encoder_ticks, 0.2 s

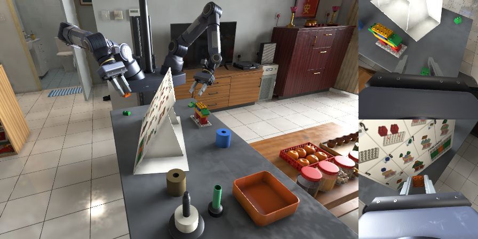R joints 50 49 67 79 127 -55 -21, 623 -287 202, 45 32 -83, 59 -81 1, 31. L joints 14 41 6 105 53 33 53, 515 107 99, 29 -71 -65, -93 -37 0, 54. Torso joints 477. Base. Camera 1443 -394 483, -81 35 -47, 40 91 -2
2612,2609,2810,2950,3488,1427,1812,31,2209,2509,2111,3246,2653,2419,2651,54,477,0,0,2048

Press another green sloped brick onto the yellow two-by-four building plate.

2612,2609,2810,2950,3488,1427,1812,0,2233,2541,2099,3232,2591,2489,2602,54,477,0,0,2048
